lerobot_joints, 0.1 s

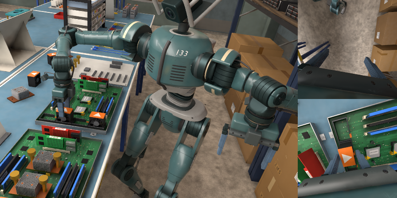R joints 75 67 -81 117 -97 87 109, 396 -292 63, 1 1 -100, -87 -50 -1, 50. L joints 99 85 -78 113 -80 109 -134, 351 408 219, 0 0 -100, -26 97 0, 110. Torso joints 368. Base. Camera 962 454 679, -74 -45 -50, -57 81 12
{"right_j1.pos": 75.0, "right_j2.pos": 67.5, "right_j3.pos": -81.0, "right_j4.pos": 116.8, "right_j5.pos": -97.1, "right_j6.pos": 87.5, "right_j7.pos": 109.2, "right_grip.pos": 46, "left_j1.pos": 99.1, "left_j2.pos": 84.5, "left_j3.pos": -78.1, "left_j4.pos": 113.5, "left_j5.pos": -80.3, "left_j6.pos": 108.8, "left_j7.pos": -134.3, "left_grip.pos": 100, "t1.pos": 368.1, "forward.pos": 0.0, "left.pos": 0.0, "turn_left.pos": 0.0}

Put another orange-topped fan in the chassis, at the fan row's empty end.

{"right_j1.pos": 75.7, "right_j2.pos": 67.2, "right_j3.pos": -80.4, "right_j4.pos": 116.6, "right_j5.pos": -96.0, "right_j6.pos": 88.7, "right_j7.pos": 109.2, "right_grip.pos": 46, "left_j1.pos": 99.1, "left_j2.pos": 84.6, "left_j3.pos": -78.1, "left_j4.pos": 113.5, "left_j5.pos": -80.3, "left_j6.pos": 108.8, "left_j7.pos": -134.3, "left_grip.pos": 100, "t1.pos": 368.0, "forward.pos": 0.0, "left.pos": 0.1, "turn_left.pos": 0.0}
